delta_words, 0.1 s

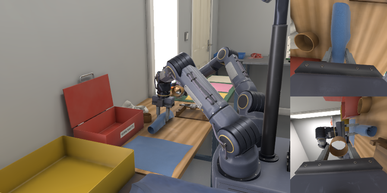R 179 406 1496, -46 0 -89, 0 100 0, 58. L 75 518 1352, -5 100 2, 89 5 -46, 40. Camera 560, -1 28 96, 100 4 0

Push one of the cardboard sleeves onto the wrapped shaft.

R right 0 close 2 L up 5 tipright 1 close 10
